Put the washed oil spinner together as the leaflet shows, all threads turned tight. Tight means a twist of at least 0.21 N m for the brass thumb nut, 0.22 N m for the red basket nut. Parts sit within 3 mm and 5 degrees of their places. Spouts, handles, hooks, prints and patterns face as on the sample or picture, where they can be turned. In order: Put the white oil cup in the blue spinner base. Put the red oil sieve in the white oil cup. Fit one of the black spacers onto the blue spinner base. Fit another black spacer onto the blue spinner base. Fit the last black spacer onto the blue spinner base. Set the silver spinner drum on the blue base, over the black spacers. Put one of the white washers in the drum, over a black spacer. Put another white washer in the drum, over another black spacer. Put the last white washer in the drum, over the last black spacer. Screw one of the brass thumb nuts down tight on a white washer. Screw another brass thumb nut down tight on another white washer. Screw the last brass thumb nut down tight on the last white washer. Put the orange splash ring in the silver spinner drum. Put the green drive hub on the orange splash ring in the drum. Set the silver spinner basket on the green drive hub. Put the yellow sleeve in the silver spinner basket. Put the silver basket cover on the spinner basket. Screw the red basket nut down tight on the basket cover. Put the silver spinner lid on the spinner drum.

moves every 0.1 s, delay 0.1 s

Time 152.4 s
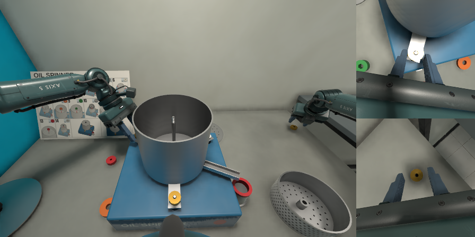C538 R644611386523587544588500453047e612544292 L465592338545587480460499408033e394534290 E498538

L509500502
L491500510
L479500512
L481500511e496498497
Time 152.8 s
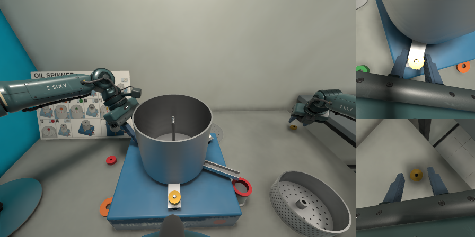C538 R644611386523587544588500453047e612544292 L465592340545587478459498409032e396535292 E498538

hold
hold
hold
L499500497
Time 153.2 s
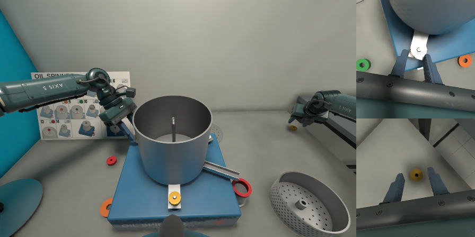C538 R644612386523587544588500453047e612545292 L463593341545587478459498409032e396535292 E498538

L499500493
L510500489
L521500489
L520500494
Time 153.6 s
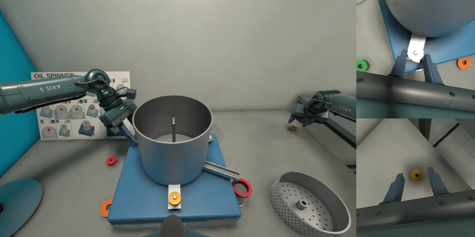C538 R644612386523587544588500453047e612545292 L467593338545587480460499408032e395535291 E498538

L509500502
L491500510
L479500511
L480500506
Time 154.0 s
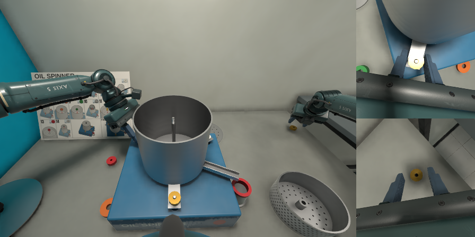C538 R644612386523587544588500453047e612545292 L466593339545587478459498409033e396535293 E498538

L491500498
L509500490
L521499489
L520500493
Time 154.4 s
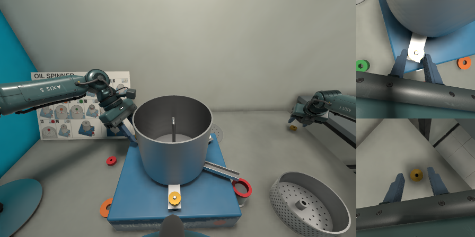C538 R644612386523587544588500453047e612545292 L465593338545587480460499408033e394535290 E498538

L509500502
L492500509
L479500512e496497496
L480500506e493497494
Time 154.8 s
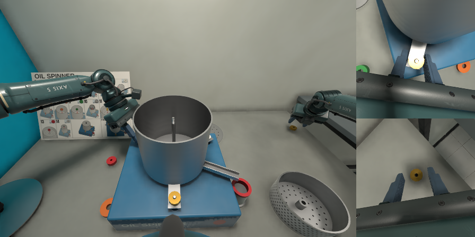C538 R644611386523587544588500453047e612545292 L466593339545587478459498409033e396536292 E498538

L490499498
L509500490
L521500489
L520500494
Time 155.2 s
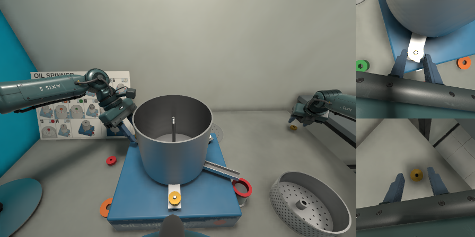C538 R644611386523587544588500453047e612544292 L465592338545587480460499408033e394534290 E498538

L510500501
L491500510
L478501511
L479500506
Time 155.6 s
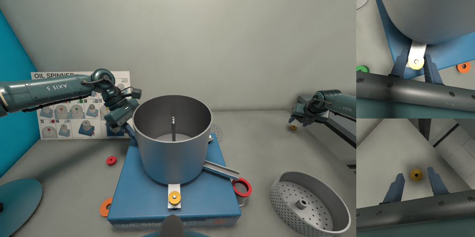C538 R644611386523587544588500453047e612545292 L466593339545587478459498409032e397535293 E498538

L490500498
L509500491
L521500488
L521500493
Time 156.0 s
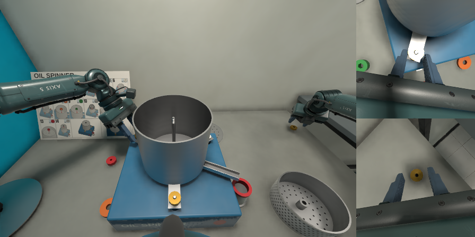C538 R644611386523587544588500453047e612544292 L465593338545587480460499408032e394535290 E498538

L512500501
L498500506
L489500506
L489500505
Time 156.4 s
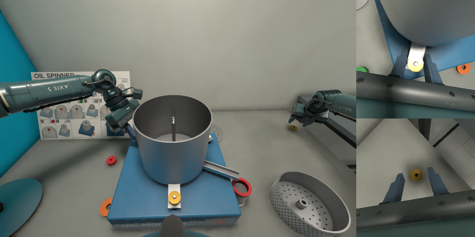C538 R644611386523587544588500453047e612545292 L468593338545587478459498409032e397535293 E498538

L494500501
hold
hold
hold
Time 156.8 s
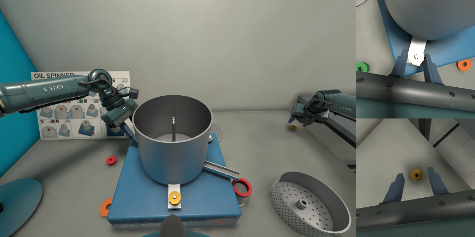C538 R644611386523587544588500453047e612545292 L466593339545587479460499409031e395535291 E498538

L500500500500500500469
hold
hold
hold
L500500500500502500500
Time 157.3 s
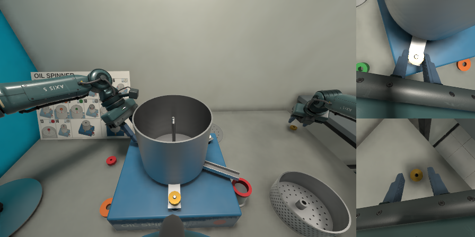C538 R644611386523587544588500453047e612545292 L466593339545587479459499409028e395535291 E498538

L500500500500504500500
L500500499500506500500
L500500499500507500500e505496503
L500500499500507500500
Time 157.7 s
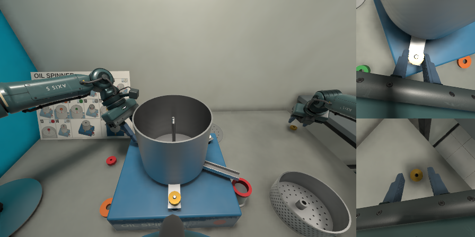C538 R644611386523587544588500453047e612544292 L466593339544587476454499411027e396536292 E498538

L500500499500508500500
L500500499500507500500
L500500499500505500500
L500500499500504500500
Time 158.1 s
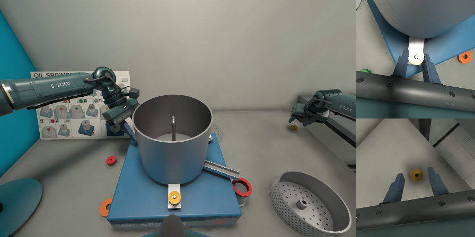C538 R644611386523587544588500453047e612544292 L466592339542587472446499416027e399535294 E498538

L500500500500500500500
hold
hold
hold
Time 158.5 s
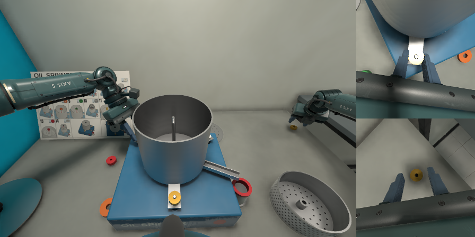C538 R644611386523587544588500453047e612544292 L466592339542587472446499416027e399535294 E498538

hold
hold
L500500500500502500500
L500500500500504500500
L500500500500504500500
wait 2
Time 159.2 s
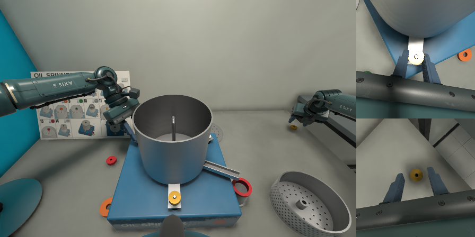C538 R644611386523587544588500453047e612544292 L466592339541586471443499418027e400535295 E498538

R500504500 L500500500500501500514
R500509500
R499515501
R499517501
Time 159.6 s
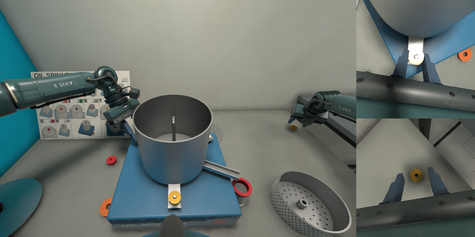C538 R644613386523587544588500453047e612545293 L466592339541586471443499418027e400535295 E498538

R500515500
R500511500
R500506500
R500502500
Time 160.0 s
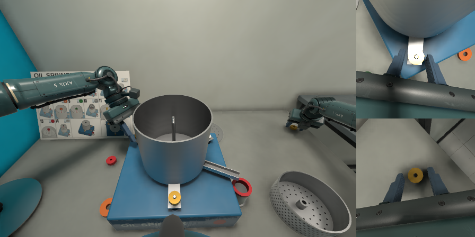C538 R644619386523587544588500453047e610549294 L466592339541586470442499418041e400535295 E498538

hold
R500500500500500500471
R500500500
hold
hold
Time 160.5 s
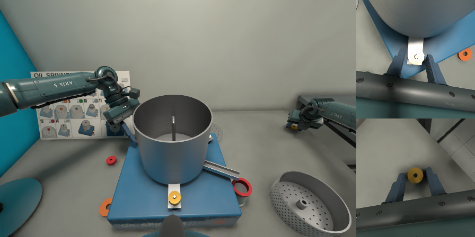C538 R644619387523587544588500453037e609550294 L466592339540586470442499418041e400535295 E498538

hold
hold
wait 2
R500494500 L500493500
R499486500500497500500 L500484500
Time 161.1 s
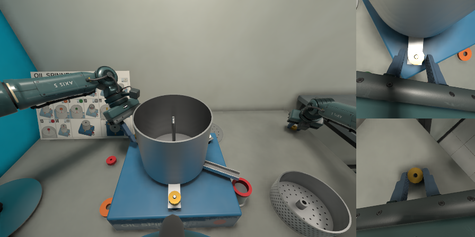C538 R644619386523587544588500453029e610549294 L466592339540586470442499418041e400534295 E498538

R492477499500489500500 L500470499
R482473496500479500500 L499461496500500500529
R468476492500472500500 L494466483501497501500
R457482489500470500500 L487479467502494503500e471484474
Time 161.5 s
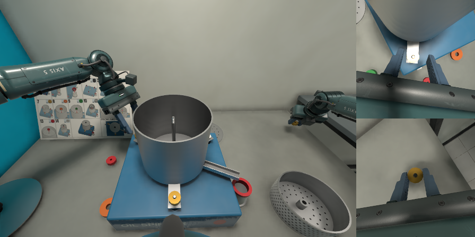C538 R639610385514587548596500472029e615544289 L465579338540587471443499418052e399530294 E498538

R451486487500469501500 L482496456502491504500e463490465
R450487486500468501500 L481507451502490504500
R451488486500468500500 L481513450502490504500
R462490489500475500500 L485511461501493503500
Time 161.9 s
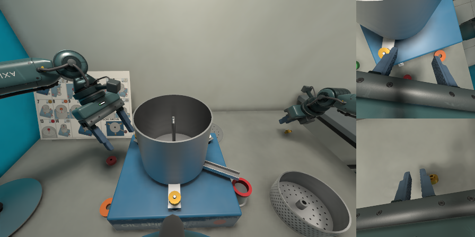C538 R616604379489587549597499524018e623540279 L457579316538590481456499410070e382527275 E498538

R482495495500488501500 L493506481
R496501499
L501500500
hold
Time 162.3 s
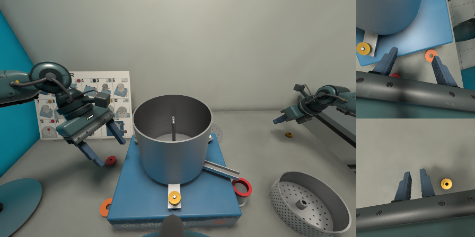C538 R611602377483586547594500534018e624541278 L455581311538591481458499409070e379528271 E498538

R500500500500500500529 L500500500500500500500
R501501499498497498500
R503502498495494496500
R506504498491489493500
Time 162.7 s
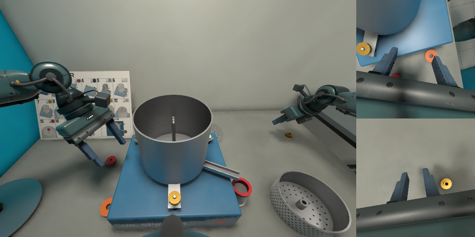C538 R612603377483588545593499537033e623541278 L456581311538591482458499409070e379528272 E498538

R508506497487484489500
R509507495484480486500
R511506495483479484500
R513506495484478483500
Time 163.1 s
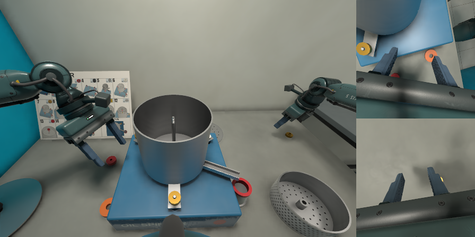C538 R615605375490597524581494559047e617540287 L456581311538591481458499409070e379528272 E498538

R513507495485478482500
R514508496485478481500
R514507497486478481500
R515507498488478480500
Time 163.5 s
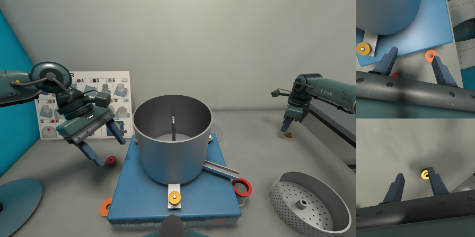C538 R621608374512599503555491583047e605541298 L456581311538591481458499409070e379528272 E498538

R515506498489478479500
R515506499490479479500
R514506501491479479500
R514506501492479479500
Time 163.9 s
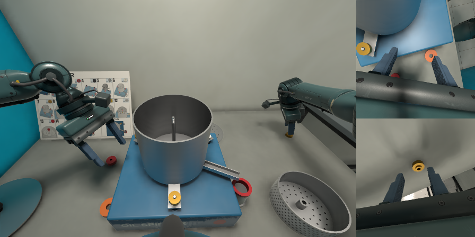C538 R627610373542591496524493597047e598542303 L456581311538591481458499409070e379528272 E498538

R513505501493480480500
R510504501496484484500
R506502501498489489500
R504501501499494494500
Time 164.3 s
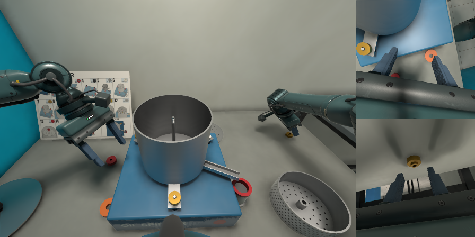C538 R632612374565576503497499600047e598543303 L456581311538591481458499409070e379528272 E498538

hold
hold
hold
R500503500
R500507500
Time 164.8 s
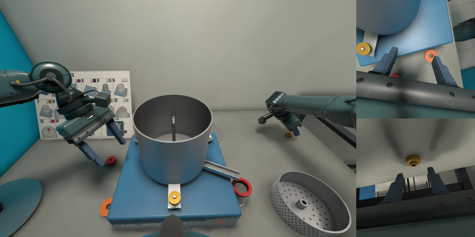C538 R633613374567574505493499600047e599542303 L456581311538591481458499409070e379528272 E498538

R500511500
R499512500
R499511500
R499509500
